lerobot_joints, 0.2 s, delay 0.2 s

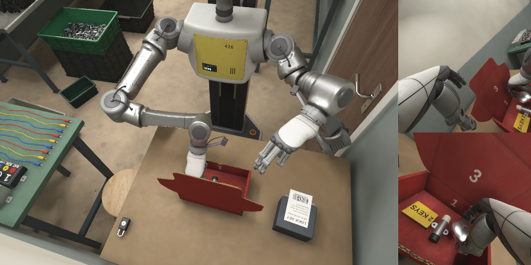R joints 76 31 -77 115 42 -93 99, 605 41 900, 0 -1 -100, 100 0 0, 57, tips 13 19 134, 25 95 138, 8 89 136, -11 47 60. L joints 47 45 8 131 67 -100 23, 589 262 1171, 33 -21 -92, -78 48 -39, 85, tips 10 0 134, 25 -102 135, 7 -102 136, -11 -43 71. Torso joints 650. Base. Camera 925 203 1808, -49 -21 -84, -28 96 -7
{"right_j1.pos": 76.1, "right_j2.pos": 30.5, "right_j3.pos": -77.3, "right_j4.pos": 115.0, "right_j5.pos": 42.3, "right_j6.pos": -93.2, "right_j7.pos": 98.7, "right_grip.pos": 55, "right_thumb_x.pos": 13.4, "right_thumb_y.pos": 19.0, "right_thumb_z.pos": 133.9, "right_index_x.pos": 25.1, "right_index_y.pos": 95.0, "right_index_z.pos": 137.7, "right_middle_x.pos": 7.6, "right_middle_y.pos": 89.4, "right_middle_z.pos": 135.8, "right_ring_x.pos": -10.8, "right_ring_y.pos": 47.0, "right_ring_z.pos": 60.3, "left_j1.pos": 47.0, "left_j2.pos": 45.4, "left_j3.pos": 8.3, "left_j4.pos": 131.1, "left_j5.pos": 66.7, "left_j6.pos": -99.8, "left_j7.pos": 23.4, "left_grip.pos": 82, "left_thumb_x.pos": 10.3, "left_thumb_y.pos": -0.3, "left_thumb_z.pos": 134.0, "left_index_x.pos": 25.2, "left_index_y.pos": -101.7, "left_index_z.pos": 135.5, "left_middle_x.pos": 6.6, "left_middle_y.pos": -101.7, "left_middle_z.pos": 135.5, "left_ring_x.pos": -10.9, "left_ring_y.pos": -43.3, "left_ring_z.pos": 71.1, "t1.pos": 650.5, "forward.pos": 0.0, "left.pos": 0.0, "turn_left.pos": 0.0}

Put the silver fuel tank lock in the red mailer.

{"right_j1.pos": 74.2, "right_j2.pos": 30.0, "right_j3.pos": -79.8, "right_j4.pos": 114.0, "right_j5.pos": 39.1, "right_j6.pos": -91.3, "right_j7.pos": 99.7, "right_grip.pos": 41, "right_thumb_x.pos": 11.4, "right_thumb_y.pos": 38.0, "right_thumb_z.pos": 129.9, "right_index_x.pos": 25.1, "right_index_y.pos": 94.8, "right_index_z.pos": 137.7, "right_middle_x.pos": 6.7, "right_middle_y.pos": 70.8, "right_middle_z.pos": 131.4, "right_ring_x.pos": -10.8, "right_ring_y.pos": 47.1, "right_ring_z.pos": 60.3, "left_j1.pos": 47.0, "left_j2.pos": 45.4, "left_j3.pos": 8.3, "left_j4.pos": 131.1, "left_j5.pos": 66.7, "left_j6.pos": -99.8, "left_j7.pos": 23.5, "left_grip.pos": 82, "left_thumb_x.pos": 10.2, "left_thumb_y.pos": 0.1, "left_thumb_z.pos": 134.0, "left_index_x.pos": 25.3, "left_index_y.pos": -101.9, "left_index_z.pos": 135.5, "left_middle_x.pos": 6.6, "left_middle_y.pos": -102.3, "left_middle_z.pos": 135.5, "left_ring_x.pos": -10.9, "left_ring_y.pos": -43.2, "left_ring_z.pos": 71.1, "t1.pos": 650.4, "forward.pos": 0.1, "left.pos": 0.0, "turn_left.pos": 0.0}
